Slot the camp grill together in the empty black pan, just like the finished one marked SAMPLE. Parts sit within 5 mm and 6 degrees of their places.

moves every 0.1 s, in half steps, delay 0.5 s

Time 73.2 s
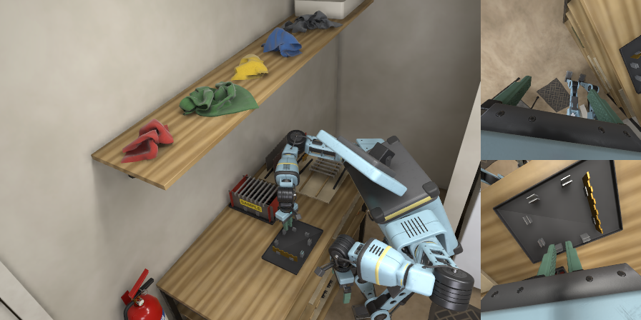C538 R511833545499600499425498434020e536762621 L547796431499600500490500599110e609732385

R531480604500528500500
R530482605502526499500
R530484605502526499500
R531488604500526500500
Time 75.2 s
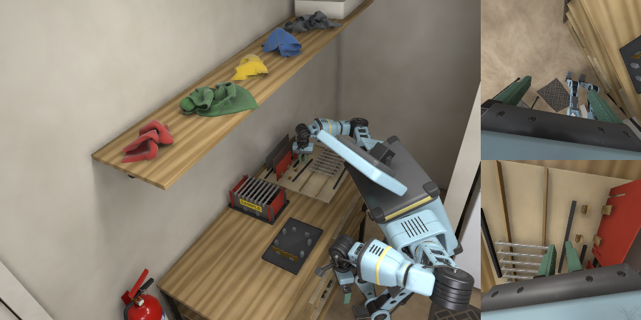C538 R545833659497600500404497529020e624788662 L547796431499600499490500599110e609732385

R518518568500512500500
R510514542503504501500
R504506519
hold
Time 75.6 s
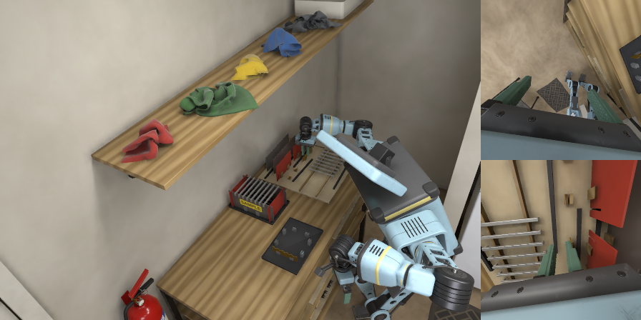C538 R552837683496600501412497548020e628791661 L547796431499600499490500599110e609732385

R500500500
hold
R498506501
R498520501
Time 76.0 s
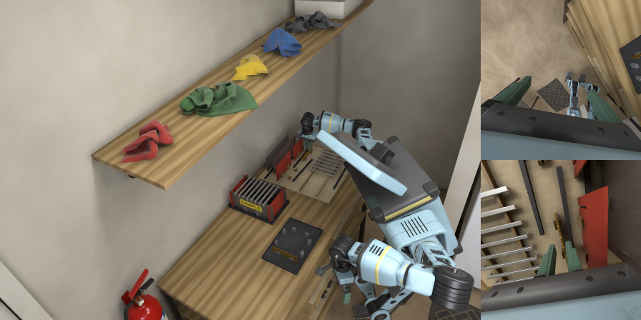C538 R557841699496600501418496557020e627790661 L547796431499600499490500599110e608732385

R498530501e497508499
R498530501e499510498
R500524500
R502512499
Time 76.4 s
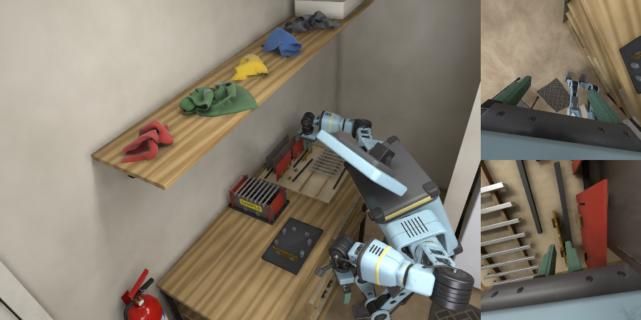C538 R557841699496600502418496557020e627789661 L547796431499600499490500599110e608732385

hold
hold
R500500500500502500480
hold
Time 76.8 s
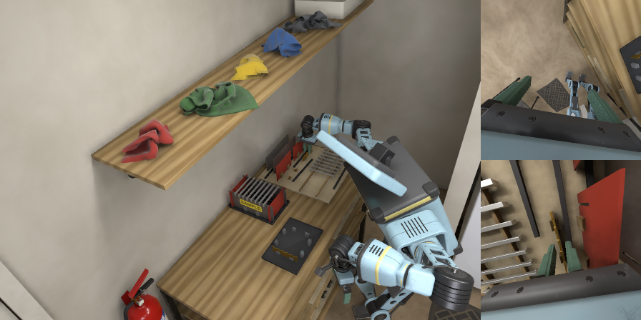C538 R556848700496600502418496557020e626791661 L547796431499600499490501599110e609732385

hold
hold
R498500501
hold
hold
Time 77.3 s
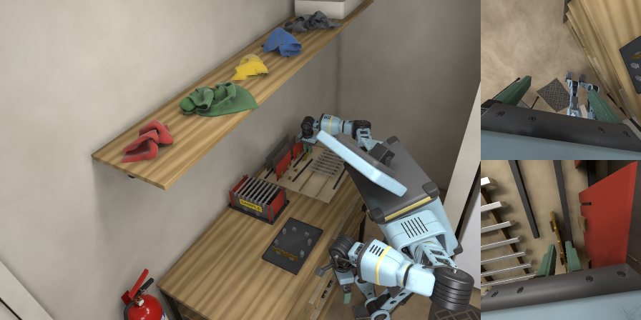C538 R557848699496600502419496558016e627791661 L547796431499600499490500599110e609732385

R498478501
R497456499
R497442495e504494500
R497442486500498500500e502500499
R492462461500492500500e508500498
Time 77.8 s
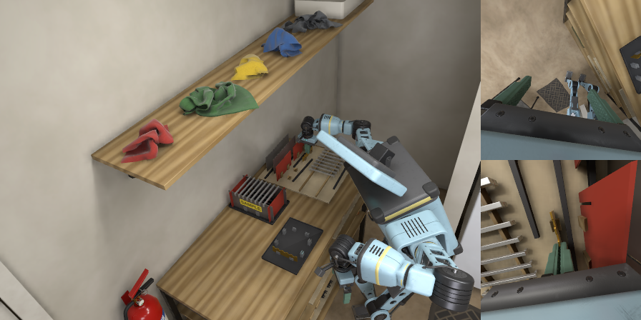C538 R557848699497600502419496558003e626791661 L547796431499600499490500599110e609732385

R485484433500484500500e514500497
R484498410499476498500e510506497
R480500399499470498500e505508497
R479504394499468498500e502502499
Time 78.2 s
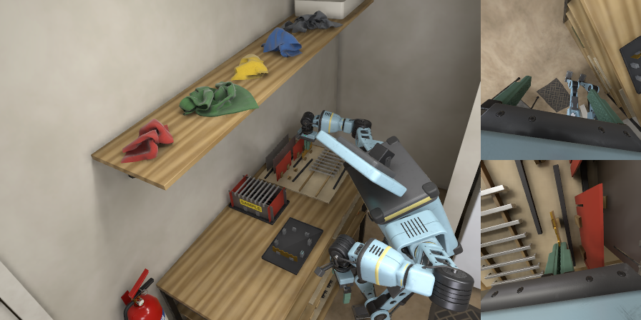C538 R556837698496600502418496557003e627790661 L547796431499600499490500599110e609732385

R479504394498466501500e498496501
R478504395498466501500e490498503
R479504397497468499500e478498506
R478502395499468498500e468490509
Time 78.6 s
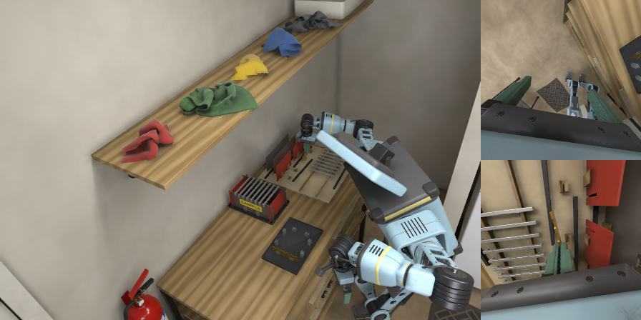C538 R553835683496600502411496546003e629790660 L547796431499600499490501599110e609732385

R479502394499468498500e462486510
R479504394497468499500e453482510
R478504395498468501500e441474510
R479504397500468500500e431472509
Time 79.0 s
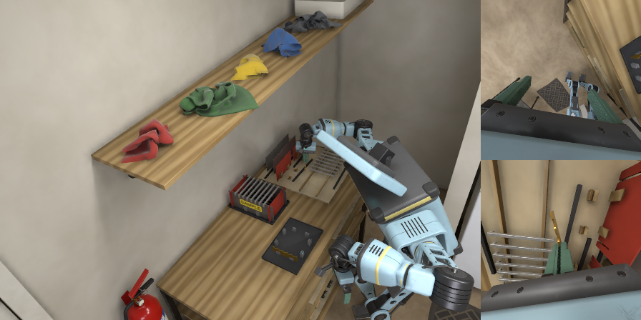C538 R548836660496600501402496522003e628790661 L547796431499600499490501599110e608732385

R480502396499468498500e421470506
R479502397497468499500e410464500
R479504397500468500500
R479504397500468500500
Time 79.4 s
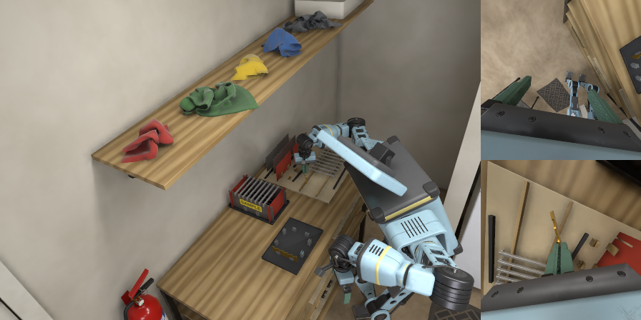C538 R543837634497600500400497494003e616785663 L547796431499600499490501599110e608732385

R479502397498468501500
R479502397498468501500
R478502395499468498500e382460450
R479504397499468498500e385460434
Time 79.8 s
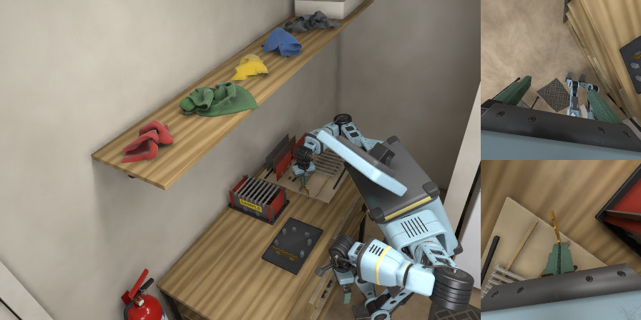C538 R538838611497600500405498470003e596778663 L547796431499600499490501599110e608732385

R477502398500468500500e392464428
R479504397500468500500
R479504397500468500500
R479504402498468501500
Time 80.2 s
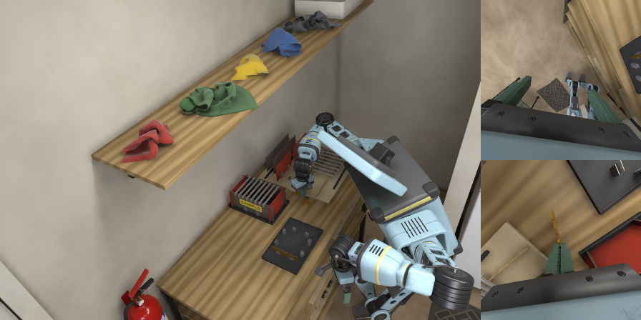C538 R534839590498600499413498450003e577771658 L547796431499600499490501599110e608732385

R480508408498472501500
R484512426500482500500e451496426
R490512450500490500500
R493508476
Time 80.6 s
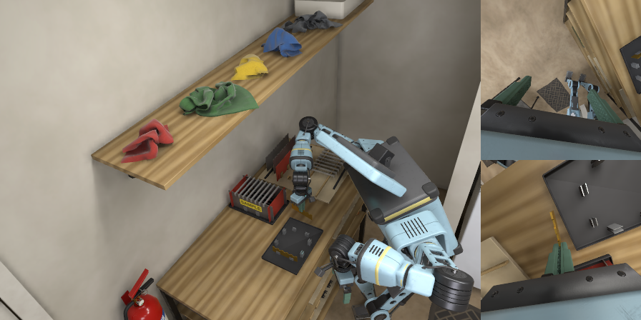C538 R529840567499600500428499430003e552764642 L547796431499600499490501599110e608733385

hold
hold
hold
R499510503
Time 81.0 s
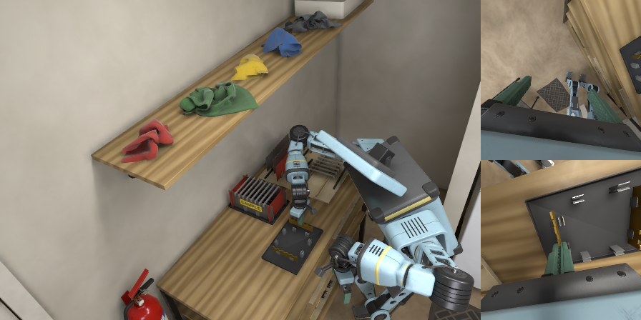C538 R525842548499600499442499418003e536763621 L546795431499600499490500599110e609731385

R499520503
R499522503
R501522502
R500522500
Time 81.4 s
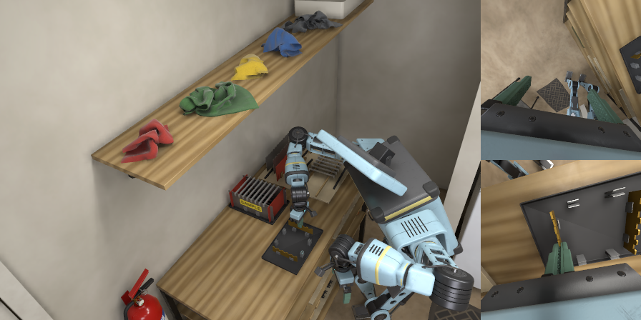C538 R525843547499600499443498418003e536763620 L547796431499600499490501599110e608732385

R500520500
R500512500
hold
R500500500
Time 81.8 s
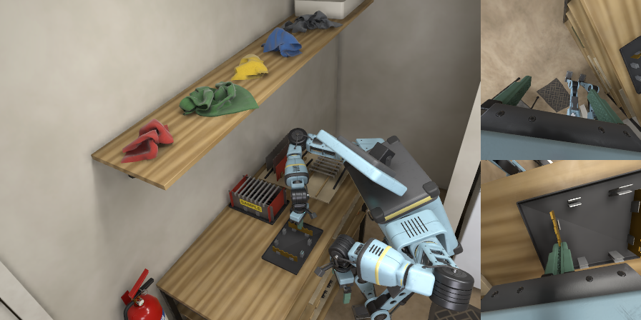C538 R525847547499600499443498418003e535766620 L547796431499600499490500599110e609732385

hold
R500500500500502500511
hold
hold
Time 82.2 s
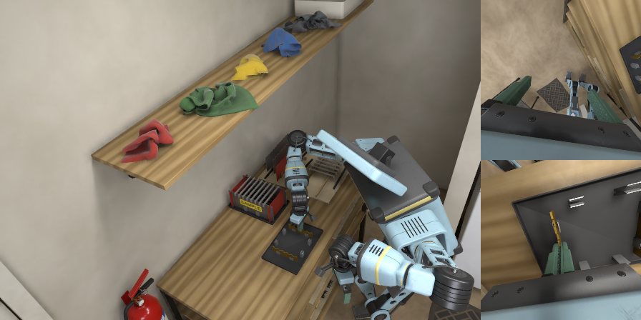C538 R525850547499600499443498418003e535768620 L547796431499600499490500599110e609732385

hold
R500496500
R500476500
R499454503500500500509
R496444521
R493446541499504498500
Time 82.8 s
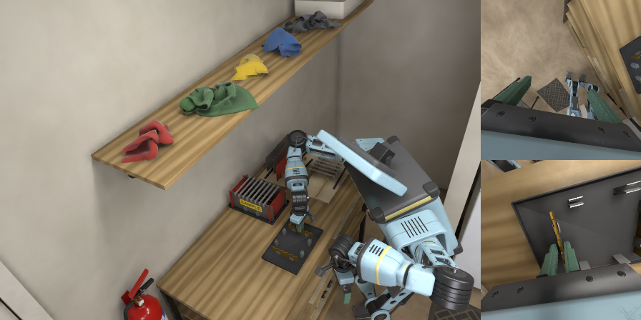C538 R525850547499600499442498419014e535768620 L547796431499600499490500599110e608732385

R490454568498514497500e546478566
R487464590497522495500e560484578
R490468600497526495500e574500582
R493466601497530495500e579504579
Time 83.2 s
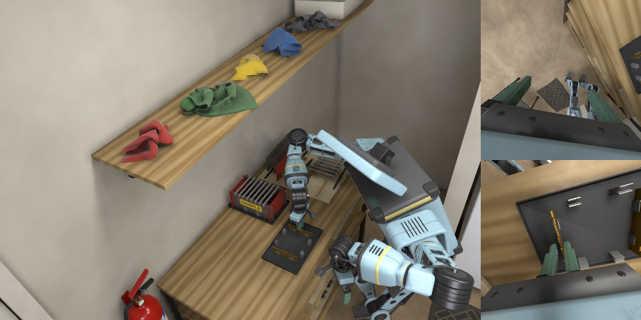C538 R525845548498600499442498419016e536765621 L547796431499600499490500599110e608732385

R501468598497530495500
R502464598495530496500
R509468598494532494500
R517472599494534494500
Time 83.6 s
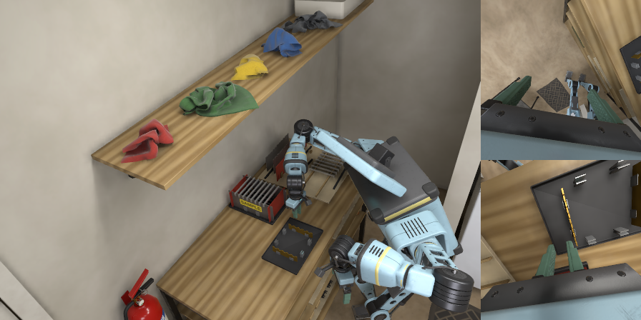C538 R523835562501600497434498425023e546761635 L547796431499600500490500599110e609732385

R526484598495536496500
R533498591494536497500
R539510586494536497500
R546520582494536497500
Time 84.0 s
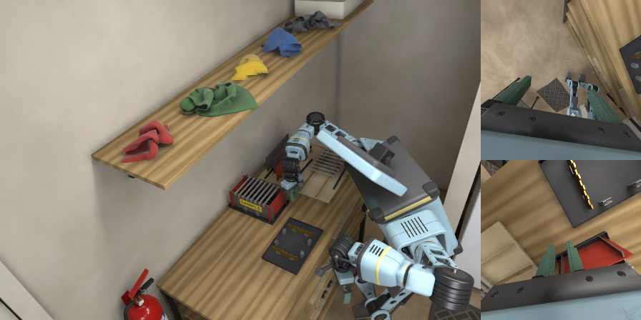C538 R522826587503600492417498444023e570765654 L547796431499600500490500599110e609732385

R555528577493536499500e612558510
R564530572493536499500e616560501
R571530565492536498500e619558490
R577530560493536499500e618554477
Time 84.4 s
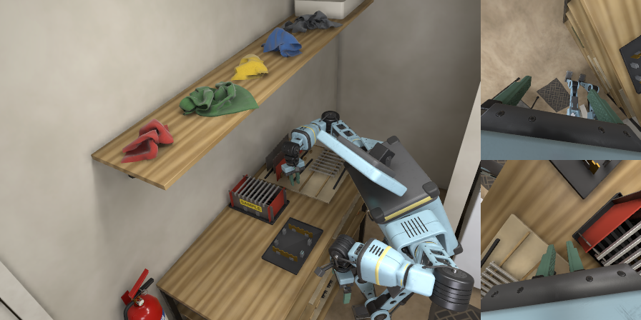C538 R529824608503599485405499469023e592775663 L547796431499600500490500599110e609732385

R584530551493536499500e623552465
R587528545493536499500e617544455
R591528538494534501500
R595528534494532501500e617504439
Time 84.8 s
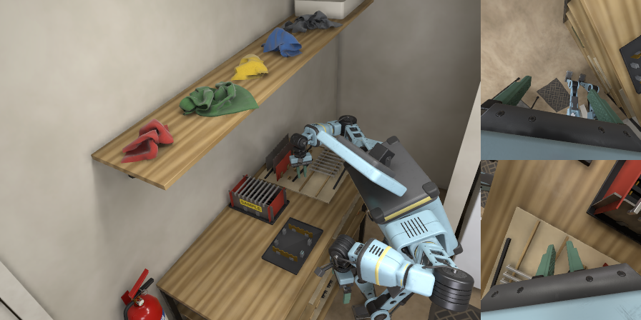C538 R540829623500598479400498493023e611784664 L547796431499600500490500599110e609732385

R596526528494530501500e615476435
R593522523494528501500e605452434 Le500500500
R571516515497520502500e574438451
R543510508498512501500e540418477
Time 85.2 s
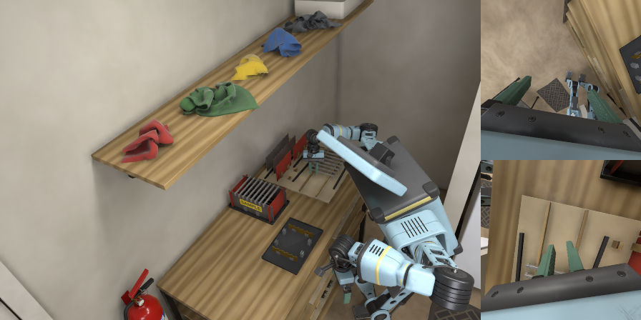C538 R561836636493596473403499524023e645797653 L547796431499600499490500599110e609732385

R531508506498508501500e515386494
R528506505497508502500e497362499
R530506504498508501500e481362499
R530506504498508501500e469376499
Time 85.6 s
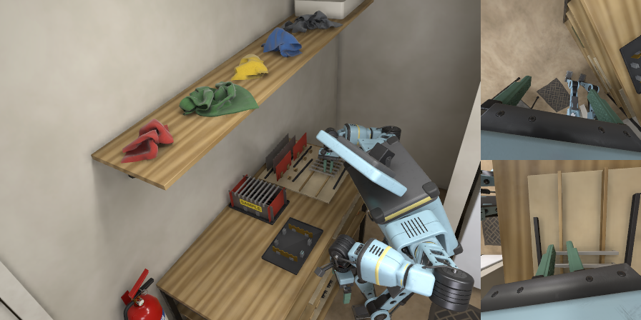C538 R579842641486595471410499543023e663792642 L547796431499600499490500599110e608732385

R534508504498508501500e461390497
R540510505e456404495
R532508505500504500500e466436496
R515504503e485476497
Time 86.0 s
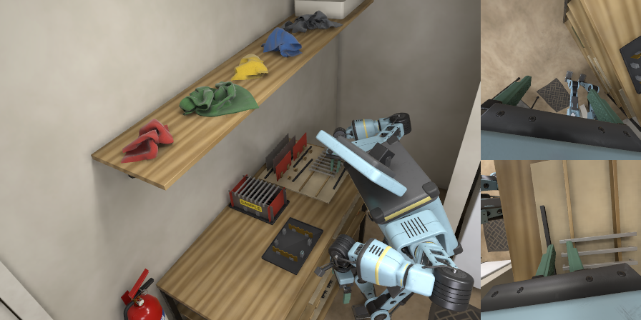C538 R588844643482594471414499551023e667760638 L547796431499600499490501599110e609732385

hold
hold
R500500500502500499500
R501502502507500496500e480482505
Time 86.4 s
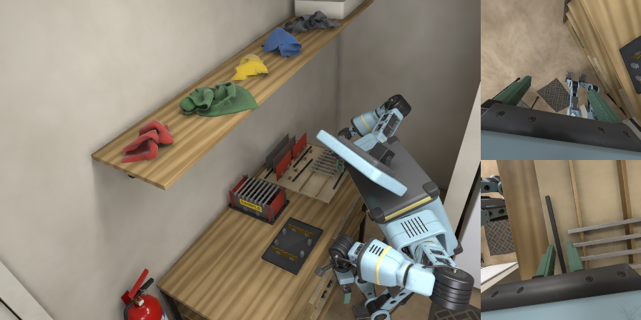C538 R596846644481594471416499555023e659740638 L547796431499600499490501599110e608732385

R503504505511498491500e459464509
R504506507518498487500e436448513
R502508508523498487500e418442514
R505508509524500486500e406444512
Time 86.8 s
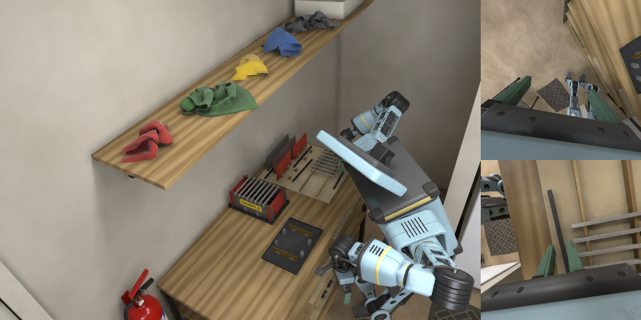C538 R597846644480594471417499555023e658740637 L547796431499600499490501599110e609732385

R505510509523500484500e397454512
R504514507520498486500e398470514
R502520503516498491500e421490519
R501528502509500495500e464514522
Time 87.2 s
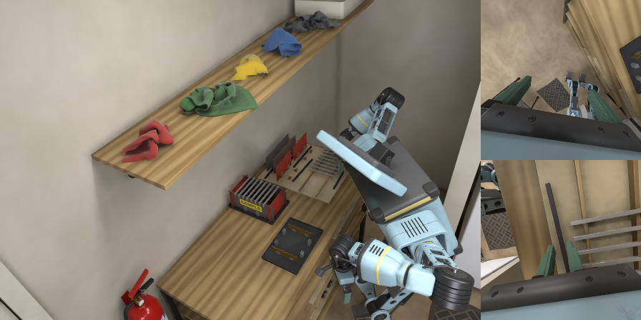C538 R598847645486597480416499555023e650733639 L547796431499600499490500599110e609732385

R499530503e498530524
R500520504e506522515
Re505506504
hold
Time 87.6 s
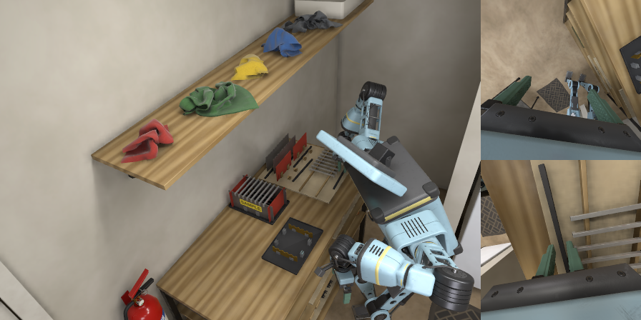C538 R599850647497600496416499554023e628723642 L547796431499600499490501599110e609732385

R502498499500500500477
R502500499
R500500500
hold
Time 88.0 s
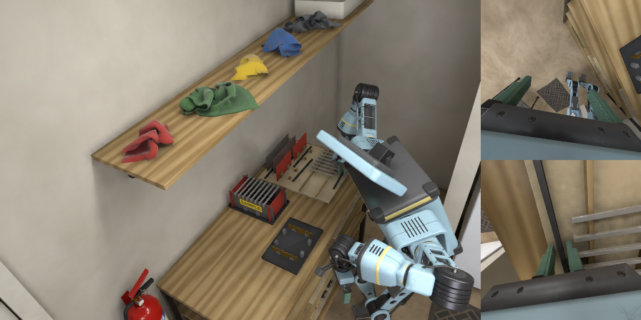C538 R599855647499600500416499554023e624727647 L547795431499600499490501599110e609732385

hold
hold
hold
Re532512500
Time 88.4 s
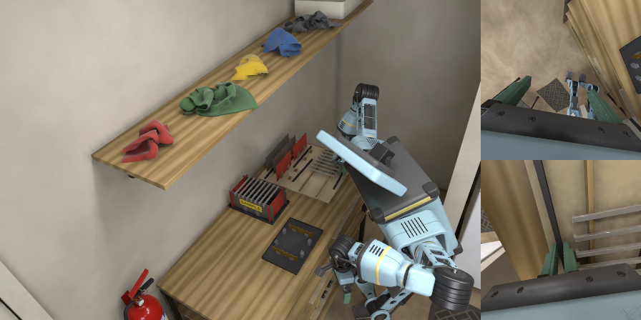C538 R599855647499600500416499554010e624727647 L547796431499600499490500599110e609732385

Re553520500
Re555524499
Re551524497
Re551528497
Re551530497
Re550532495
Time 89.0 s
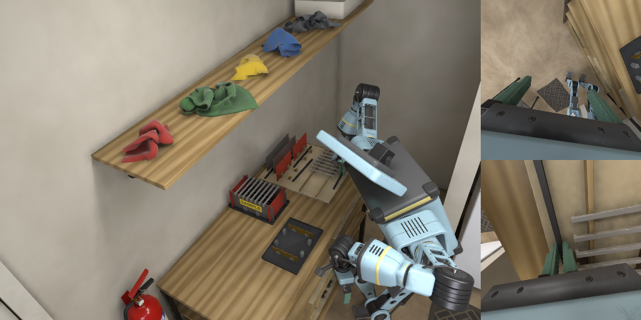C538 R599855647499600500416499553009e630729647 L546796431499600499490500599110e609732385

Re547534494
R500502500e546536492
Re546540492
Re547544490
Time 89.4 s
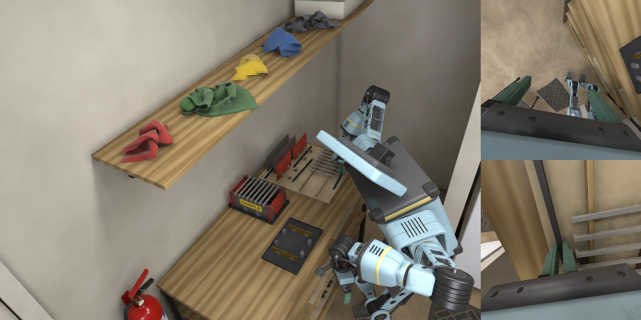C538 R599855647499600500416499553009e639733646 L547796431499600499490500599110e609732385

R499492498e535526489
R499470498e517488481
R490452499
R470444496
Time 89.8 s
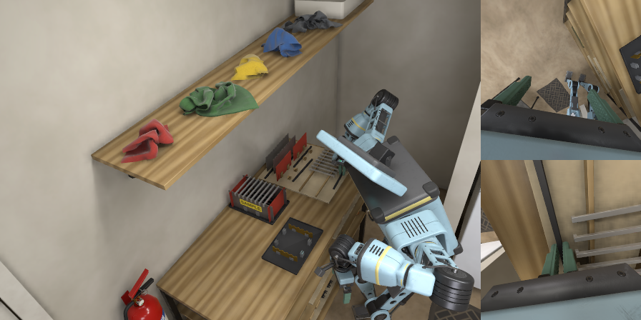C538 R599855647499600500416499554009e652743644 L547796431499600499490500599110e608732385

R446446494
R420456488e460506534
R403466483500500500500e441520550
R400468481e430524551
